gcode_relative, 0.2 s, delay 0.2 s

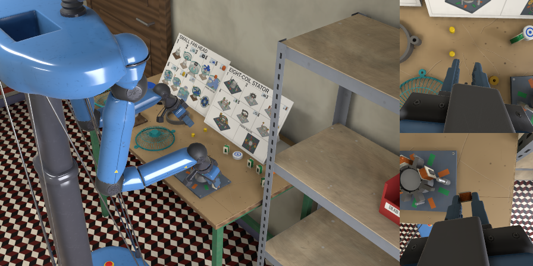R 394 -250 94, 44 9 -89, 19 -98 -1, 21. L 550 120 117, 54 -11 -83, -20 -98 0, 26. Base. Camera -591 -1430 1403, 50 65 -57, 79 -61 0

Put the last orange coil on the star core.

T1 G91 G1 X-12.5 Y39.6 Z-4.9 A0.0 B-0.3 C4.6 S0.0
